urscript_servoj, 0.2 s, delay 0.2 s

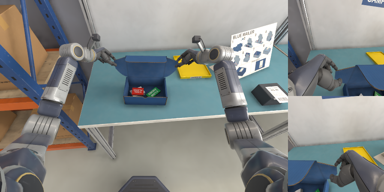R joints 30 53 -36 71 47 -65 35, 685 -183 1095, 16 62 -77, 97 -25 0, 17, tips 15 24 125, 15 70 125, 7 43 74, -10 40 66, -21 40 59. L joints 31 57 -42 67 53 -61 35, 694 166 1096, 13 -63 -76, -98 -21 1, 17, tips 15 -24 125, 16 -69 125, 6 -44 74, -10 -41 66, -21 -39 60. Torso joints 680. Base. Head 0 52. Camera 111 0 1535, 62 0 -79, 0 -100 0
servoj([0.5279, 0.9229, -0.6225, 1.2372, 0.8202, -1.1271, 0.6178]) # right
rq_move(209) # right
set_thumb([0.015, 0.024, 0.125]) # right
set_index([0.015, 0.070, 0.125]) # right
set_middle([0.007, 0.043, 0.074]) # right
set_ring([-0.010, 0.040, 0.066]) # right
set_little([-0.021, 0.040, 0.059]) # right
servoj([0.5367, 0.9951, -0.7334, 1.1669, 0.9318, -1.0677, 0.6137]) # left
rq_move(210) # left
set_thumb([0.015, -0.024, 0.125]) # left
set_index([0.016, -0.069, 0.125]) # left
set_middle([0.006, -0.044, 0.074]) # left
set_ring([-0.010, -0.041, 0.066]) # left
set_little([-0.021, -0.039, 0.060]) # left
set_torso([0.680])
set_base([0.000, 0.000, 0.0000])
set_head([0.0033, 0.9028])

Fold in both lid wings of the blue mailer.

servoj([0.5133, 0.9097, -0.6255, 1.2295, 0.8060, -1.1065, 0.6302]) # right
set_thumb([0.016, 0.025, 0.124]) # right
set_index([0.015, 0.069, 0.125]) # right
set_ring([-0.010, 0.040, 0.065]) # right
servoj([0.5235, 0.9822, -0.7362, 1.1573, 0.9217, -1.0480, 0.6158]) # left
rq_move(209) # left
set_index([0.015, -0.069, 0.125]) # left
set_base([0.000, 0.000, 0.0001])
